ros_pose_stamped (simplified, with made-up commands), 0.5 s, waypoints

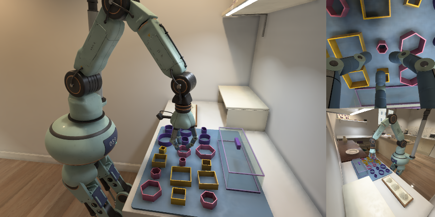R 437 -113 110, -1 0 -100, 58 82 0, 32, tips 0 -25 147, 21 12 147, -21 12 147. Base. Camera 476 -740 525, -16 91 -38, 99 17 -2
pose: {position: {x: 0.4366, y: -0.1128, z: 0.1100}, orientation: {x: -0.304, y: -0.953, z: 0.000, w: 0.006}}
gripper: {position: 0.0325}
thumb: {thumb_x: 0.0000, thumb_y: -0.0249, thumb_z: 0.1465}
index: {index_x: 0.0207, index_y: 0.0118, index_z: 0.1469}
middle: {middle_x: -0.0208, middle_y: 0.0119, middle_z: 0.1469}
base: {forward: 0.0000, left: 0.0000, turn_left: 0.000}

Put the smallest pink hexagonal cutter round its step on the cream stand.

pose: {position: {x: 0.4416, y: -0.1093, z: 0.0314}, orientation: {x: -0.312, y: -0.950, z: 0.001, w: 0.003}}
gripper: {position: 0.0330}
thumb: {thumb_x: 0.0000, thumb_y: -0.0253, thumb_z: 0.1469}
index: {index_x: 0.0212, index_y: 0.0119, index_z: 0.1470}
middle: {middle_x: -0.0212, middle_y: 0.0119, middle_z: 0.1470}
base: {forward: -0.0002, left: -0.0001, turn_left: 0.000}
